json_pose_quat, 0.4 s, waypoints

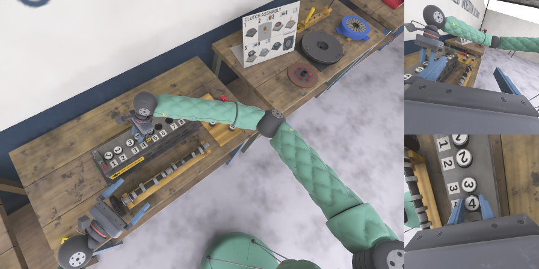R 891 78 131, -1 37 -93, 100 3 0, 34. L 653 198 275, 24 -97 -7, -97 -25 3, 110. Base. Camera 481 118 983, 28 -30 -91, -59 -80 8
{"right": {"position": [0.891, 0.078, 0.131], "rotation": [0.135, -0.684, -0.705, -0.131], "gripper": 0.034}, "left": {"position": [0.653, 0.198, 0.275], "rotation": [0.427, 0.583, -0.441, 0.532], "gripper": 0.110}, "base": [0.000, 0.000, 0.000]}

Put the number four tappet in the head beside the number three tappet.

{"right": {"position": [0.892, 0.078, 0.121], "rotation": [0.136, -0.693, -0.696, -0.132], "gripper": 0.026}, "left": {"rotation": [0.428, 0.581, -0.445, 0.530]}}
